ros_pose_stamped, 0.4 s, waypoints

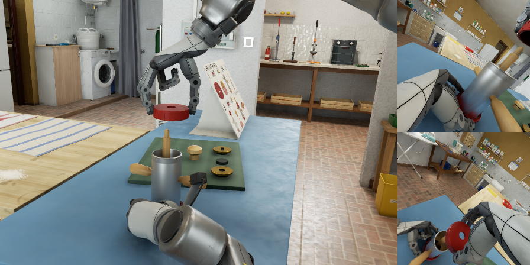R 590 -157 233, 0 -1 -100, 98 19 0, 63, tips 12 9 134, 26 89 135, 6 88 135, -11 47 60. L 591 -122 26, -2 -92 -39, -100 1 4, 45, tips 12 -9 134, 16 -91 136, 7 -48 67, -11 -47 60. Base. Camera 395 511 381, 19 -94 -27, -98 -21 4
right_pose: {position: {x: 0.5897, y: -0.1571, z: 0.2330}, orientation: {x: 0.637, y: 0.771, z: -0.004, w: 0.002}}
right_gripper: {position: 0.0632}
right_thumb: {thumb_x: 0.0118, thumb_y: 0.0090, thumb_z: 0.1340}
right_index: {index_x: 0.0261, index_y: 0.0889, index_z: 0.1352}
right_middle: {middle_x: 0.0065, middle_y: 0.0880, middle_z: 0.1354}
right_ring: {ring_x: -0.0107, ring_y: 0.0469, ring_z: 0.0602}
left_pose: {position: {x: 0.5913, y: -0.1218, z: 0.0258}, orientation: {x: 0.594, y: -0.584, z: 0.377, w: 0.405}}
left_gripper: {position: 0.0448}
left_thumb: {thumb_x: 0.0117, thumb_y: -0.0085, thumb_z: 0.1340}
left_index: {index_x: 0.0164, index_y: -0.0906, index_z: 0.1356}
left_middle: {middle_x: 0.0067, middle_y: -0.0484, middle_z: 0.0674}
left_ring: {ring_x: -0.0109, ring_y: -0.0470, ring_z: 0.0601}
base: {forward: 0.0000, left: 0.0000, turn_left: 0.000}

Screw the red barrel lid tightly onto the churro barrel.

right_pose: {position: {x: 0.5900, y: -0.1388, z: 0.2210}, orientation: {x: 0.601, y: 0.799, z: 0.001, w: 0.002}}
right_gripper: {position: 0.0487}
right_thumb: {thumb_x: 0.0139, thumb_y: 0.0404, thumb_z: 0.1298}
right_index: {index_x: 0.0247, index_y: 0.0738, index_z: 0.1334}
right_middle: {middle_x: 0.0066, middle_y: 0.0720, middle_z: 0.1313}
right_ring: {ring_x: -0.0107, ring_y: 0.0470, ring_z: 0.0602}
left_pose: {position: {x: 0.5914, y: -0.1216, z: 0.0256}, orientation: {x: 0.594, y: -0.584, z: 0.377, w: 0.406}}
left_gripper: {position: 0.0301}
left_thumb: {thumb_x: 0.0127, thumb_y: -0.0316, thumb_z: 0.1320}
left_index: {index_x: 0.0176, index_y: -0.0682, index_z: 0.1326}
left_middle: {middle_x: 0.0067, middle_y: -0.0483, middle_z: 0.0677}
left_ring: {ring_x: -0.0109, ring_y: -0.0464, ring_z: 0.0602}
base: {forward: 0.0001, left: 0.0000, turn_left: 0.000}
